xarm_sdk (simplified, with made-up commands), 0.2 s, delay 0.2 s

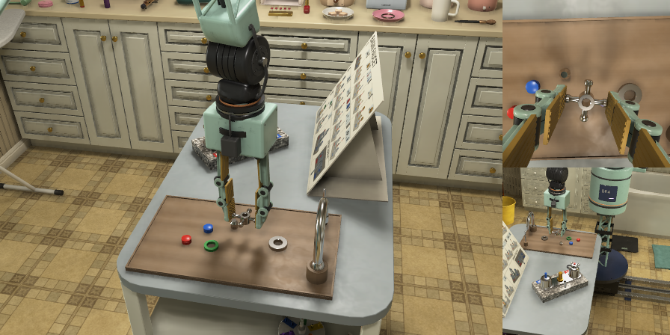R 671 -239 82, -2 0 -100, -14 -99 1, 56. Base. Camera -140 -466 765, 80 21 -56, 23 -97 -3
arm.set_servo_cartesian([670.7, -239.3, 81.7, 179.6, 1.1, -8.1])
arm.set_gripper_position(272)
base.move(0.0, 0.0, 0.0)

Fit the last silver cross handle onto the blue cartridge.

arm.set_servo_cartesian([773.7, -226.0, 104.3, 180.0, 0.2, -18.0])
arm.set_gripper_position(225)
base.move(0.1, 0.0, 0.0)
